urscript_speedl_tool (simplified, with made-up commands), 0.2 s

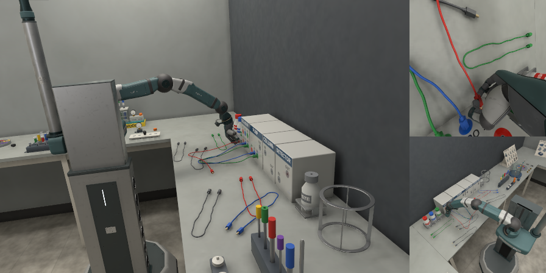R 154 551 1577, 58 70 -42, -20 62 76, 2, tips 19 34 106, 18 58 108, 6 45 62. Base. Camera 588, -2 30 95, 100 8 0

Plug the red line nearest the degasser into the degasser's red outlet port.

speedl(in_tool([-0.022, 0.004, 0.012, 0.00, 0.04, -0.09]), a=5)
rq_move(255)
set_thumb([0.000, 0.000, 0.000])
set_index([0.000, 0.000, 0.000])
set_middle([0.000, 0.000, 0.000])
set_base([0.000, 0.000, 0.00])
